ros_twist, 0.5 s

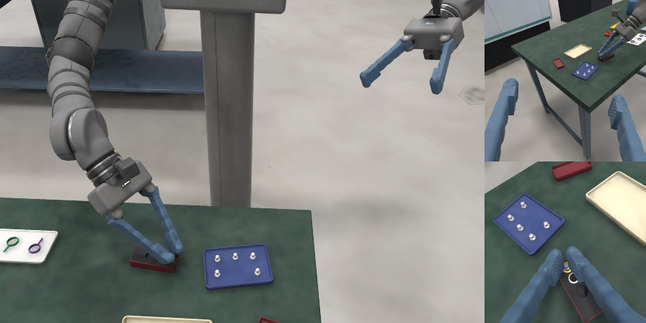R 707 0 35, 34 63 -70, 88 -48 0, 5. L 433 380 243, 79 -51 -34, -60 -74 -29, 124. Camera 1200 181 639, -78 -9 -62, -12 99 0

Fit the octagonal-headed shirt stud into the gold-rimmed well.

right_twist: {linear: {x: 0.000, y: 0.000, z: -0.002}, angular: {x: 0.00, y: 0.00, z: 0.00}}
right_gripper: {position: 0.020}
left_twist: {linear: {x: 0.000, y: 0.000, z: 0.000}, angular: {x: 0.00, y: 0.00, z: 0.00}}
left_gripper: {position: 0.124}
